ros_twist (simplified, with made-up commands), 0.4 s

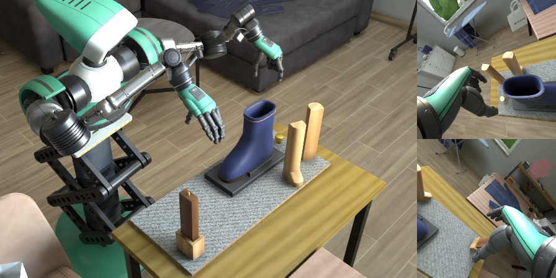R 545 -31 376, 0 0 -100, 100 0 0, 96, tips 15 -12 123, 21 106 124, 4 106 125, -13 107 122, -28 104 102. L 513 371 336, -1 -1 -100, -96 -27 1, 47, tips 15 -4 125, 15 -88 126, 6 -44 73, -10 -40 66, -21 -39 59. Camera 1219 -924 1239, -46 63 -63, 80 59 0

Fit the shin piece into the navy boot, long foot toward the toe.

right_twist: {linear: {x: -0.001, y: -0.001, z: 0.001}, angular: {x: 0.00, y: 0.00, z: 0.00}}
right_gripper: {position: 0.096}
right_thumb: {thumb_x: 0.000, thumb_y: 0.000, thumb_z: 0.000}
right_index: {index_x: 0.000, index_y: 0.000, index_z: 0.000}
right_middle: {middle_x: 0.000, middle_y: 0.000, middle_z: 0.000}
right_ring: {ring_x: 0.000, ring_y: 0.000, ring_z: 0.000}
right_little: {little_x: 0.000, little_y: 0.000, little_z: 0.000}
left_twist: {linear: {x: 0.161, y: -0.060, z: -0.052}, angular: {x: 0.01, y: -0.01, z: 0.71}}
left_gripper: {position: 0.052}
left_thumb: {thumb_x: 0.000, thumb_y: 0.030, thumb_z: -0.002}
left_index: {index_x: -0.003, index_y: -0.034, index_z: -0.002}
left_middle: {middle_x: 0.000, middle_y: 0.000, middle_z: 0.007}
left_ring: {ring_x: 0.000, ring_y: -0.002, ring_z: 0.005}
left_little: {little_x: 0.000, little_y: 0.000, little_z: 0.007}
